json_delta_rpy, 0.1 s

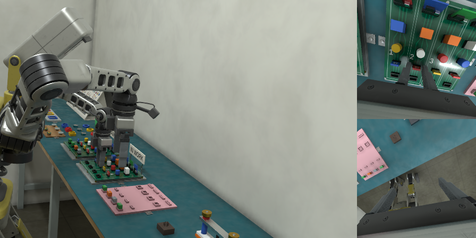R 321 -243 284, 0 0 -100, 0 -100 0, 110. L 339 356 38, 0 0 -100, 24 -97 0, 29. Base. Camera 133 -1406 695, 28 93 -24, 96 -26 12

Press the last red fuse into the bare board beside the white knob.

{"left": {"position": {"x": -0.4, "y": -0.1, "z": 1.0}}}
